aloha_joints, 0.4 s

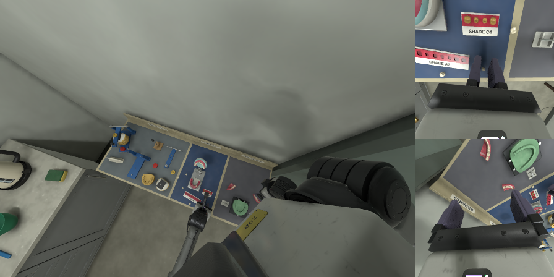R joints -65 10 0 140 4 -74 8, 20 -260 223, 0 0 -100, 0 100 0, 94. L joints -10 22 -61 92 4 -48 -6, 152 31 31, 14 -33 -93, -93 -38 -1, 17. Torso joints 688. Base. Camera 202 -36 961, 27 -23 -94, -65 -76 0
[-0.170, 0.377, -1.070, 1.609, 0.061, -0.836, -0.106, 0.19, -1.141, 0.170, 0.004, 2.441, 0.076, -1.295, 0.132, 1.00, 0.688, 0.000, 0.000, 0.000]

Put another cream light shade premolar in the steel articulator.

[-0.141, 0.309, -1.077, 1.582, 0.037, -1.066, -0.097, 0.18, -1.141, 0.170, 0.003, 2.440, 0.076, -1.294, 0.132, 1.00, 0.688, 0.000, 0.000, 0.000]
